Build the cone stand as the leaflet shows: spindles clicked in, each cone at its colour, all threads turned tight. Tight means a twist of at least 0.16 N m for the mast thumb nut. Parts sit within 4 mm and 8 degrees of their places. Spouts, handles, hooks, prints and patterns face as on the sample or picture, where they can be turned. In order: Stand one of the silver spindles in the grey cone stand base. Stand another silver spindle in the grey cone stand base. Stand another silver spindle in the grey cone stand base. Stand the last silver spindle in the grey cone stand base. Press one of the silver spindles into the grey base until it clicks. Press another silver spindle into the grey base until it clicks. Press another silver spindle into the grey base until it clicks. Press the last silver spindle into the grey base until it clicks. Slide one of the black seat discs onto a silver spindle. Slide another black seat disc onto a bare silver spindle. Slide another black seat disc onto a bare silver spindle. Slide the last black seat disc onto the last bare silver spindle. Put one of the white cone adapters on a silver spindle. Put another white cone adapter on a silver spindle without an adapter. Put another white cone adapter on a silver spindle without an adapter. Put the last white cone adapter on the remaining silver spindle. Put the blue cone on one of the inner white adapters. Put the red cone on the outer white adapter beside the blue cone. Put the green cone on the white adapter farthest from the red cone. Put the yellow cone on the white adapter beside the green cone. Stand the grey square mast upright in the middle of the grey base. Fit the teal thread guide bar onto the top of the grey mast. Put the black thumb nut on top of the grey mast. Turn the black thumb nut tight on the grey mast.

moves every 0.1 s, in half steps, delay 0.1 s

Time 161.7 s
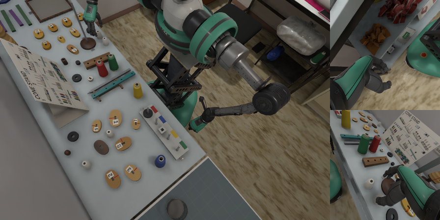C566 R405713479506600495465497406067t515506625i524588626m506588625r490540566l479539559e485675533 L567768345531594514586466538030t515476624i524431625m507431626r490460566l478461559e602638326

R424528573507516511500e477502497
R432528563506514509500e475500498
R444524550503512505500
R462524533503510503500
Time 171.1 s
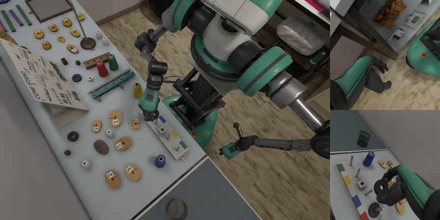C566 R501695327503600491465493407044t516512624i524572625m506571625r490543556l478542550e485691425 L611768308531594514586466538030t515476624i524431625m507431626r490460566l478461559e645638289

R580512426511502504500e521488393
R570514437509502504500e509478416
R556516450e510482436
R538516467502500502500t500515498e514494462
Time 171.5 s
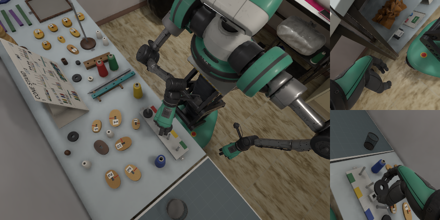C566 R515698314500600498464498407044t516512624i524572625m506571625r490543556l478542550e489688406 L611768308531594514586466538030t515476624i524431625m507431626r490460566l478461559e645638289

R522516481
R510510491
R503508497
hold
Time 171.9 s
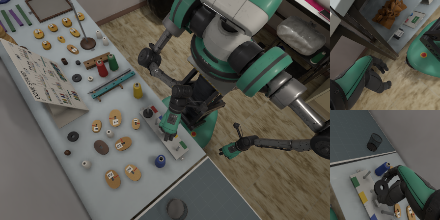C566 R518701312499600499464499407044t516512624i524572625m506571625r490543556l478542550e491688404 L611768308531594514586466538030t515476624i524431625m507431626r490460566l478461559e645638289

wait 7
R500500502
hold
hold
hold
R495510497502500502500
R490522494504500501500
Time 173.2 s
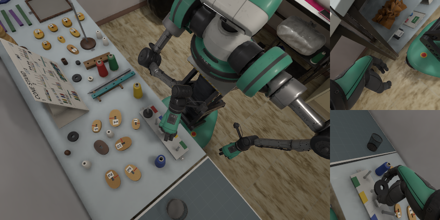C566 R518701312500600499464499407044t516512624i524572625m506571625r490543556l478542550e491688404 L611768308531594514586466538030t515476624i524431625m507431626r490460566l478461559e645638289

R490536494
R495548497
R500564500
R500574500
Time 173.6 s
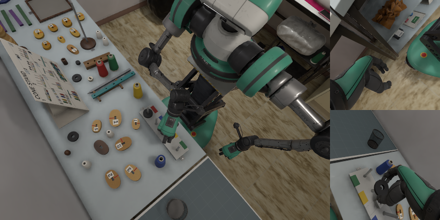C566 R517709311499600501464500407044t516512624i524572625m506571625r490543556l478542550e492690407 L611768308531594514586466538030t515476624i524431625m507431626r490460566l478461559e645638289

R500572500
R498558500
R500540500
R500526500
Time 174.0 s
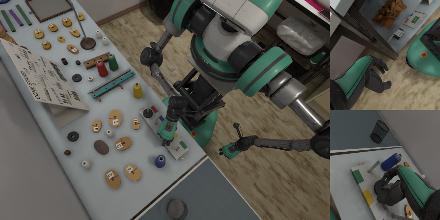C566 R517722311499600501464500407044t516512624i524572625m506571625r490543556l478542550e493693411 L611768308531594514586466538030t515476624i524431625m507431626r490460566l478461559e645638289

R500512500
hold
hold
Rt500512499i500495499m500495499
R500496500t500504500i500498500m500498500
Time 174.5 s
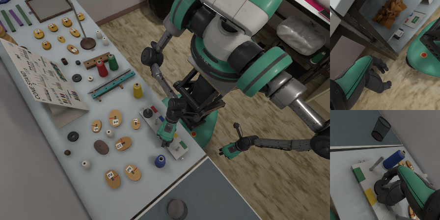C566 R517725311499600500464500407044t516512624i524572625m506571625r490543556l478542550e494694411 L611768308531594514586466538030t515476624i524431625m507431626r490460566l478461559e645638289

Rt500499500i500501500m500501500
R500492500t500499500
R500472500t500498500i500502500m500502500e492490492
R500446500t500498500i500502500m500502500e488484484
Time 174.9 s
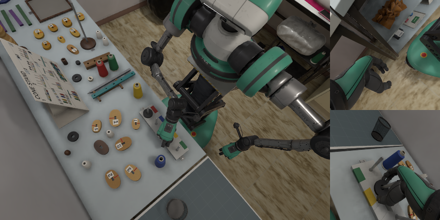C566 R517724311499600501464500407048t515510624i524574626m506572626r490543556l478542550e493693410 L611768308531594514586466538030t515476624i524431625m507431626r490460566l478461559e645638289

R500420500500502500500t500495500i500507500m500507500r500499502l500499501e488480474
R493408506500506500500t500491500i500513500m500515500r500497503l501497503e487478472
R465418525500516500500t500494500i500512500r500498506l500499504
R435438546500526502500t500499500r500499504l501499503
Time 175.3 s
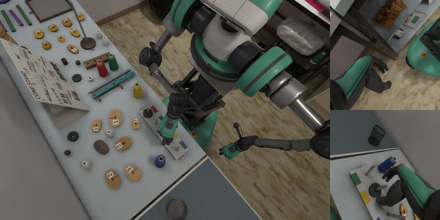C566 R515708311499600500462500408064t515504624i524583626m506583626r490541558l478540552e490689407 L611769308531594514586466538030t515476624i524431625m507431626r490460566l478461559e645638289

R413466561502532502500t500503500r500500503l501500506
R406482565502534500500r500500502
R402494566502534500500r500500502
R404500565502534500500r500500502l500500502
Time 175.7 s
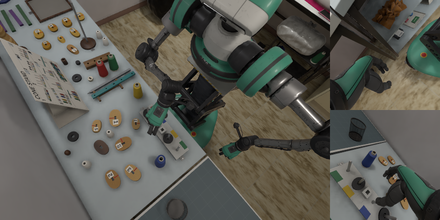C566 R498701323499600501442500418068t515505624i524588626m506588626r490540562l479539558e485689417 L611768308531594514586466538030t515476624i524431625m507431626r490460566l478461559e645638289

R404504565502532502500r500500502
R406506565502532502500r500500502e480490564
R404510565502534502500r500500502e481488562
R404512565500534502500
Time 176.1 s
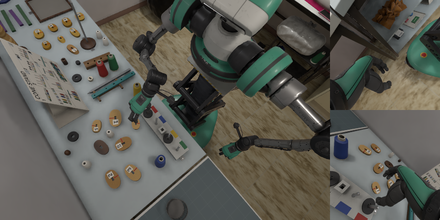C566 R479702336499600502425501433067t515505624i524588626m506588626r490540565l479539560e481688430 L611768308531594514586466538030t515476624i524431625m507431626r490460566l478461559e645638289

R406516563500534502500
R406518563502532502500
R406520563502534502500
R406520565500534502500
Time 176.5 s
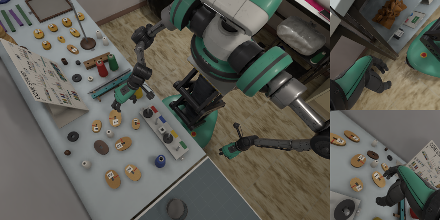C566 R459705349499600503412501453067t515505624i524588626m506588626r490540566l479539560e480686441 L611768308531594514586466538030t515476624i524431625m507431626r490460566l478461559e645638289

R406520565500534502500e496486544
R406522565500534502500e494484538
R406522565500536502500e495486532
R408522562498536502500
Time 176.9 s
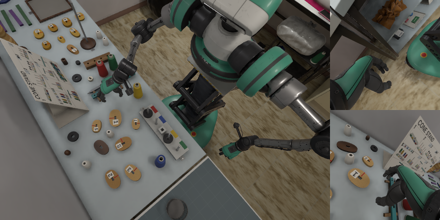C566 R440710362499600503403500475067t515505624i524588626m506588626r490540566l479539560e479684449 L611768308531594514586466538030t515476624i524431625m507431626r490460566l478461559e645638289

R406518563498536502500
R406518565498534502500
R406516565498534500500
R406514565498536500500
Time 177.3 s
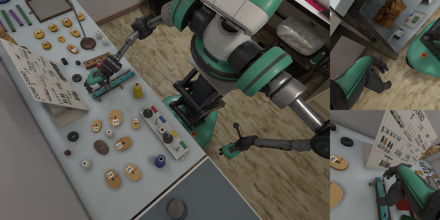C566 R421714375499600502400499499067t515505624i524588626m506588626r490540566l479539560e478682452 L611768308531594514586466538030t515476624i524431625m507431626r490460566l478461559e645638289

R406512565498536502500
R408512564500536502500
R408512562500534502500e482484484
R411514559500534502500
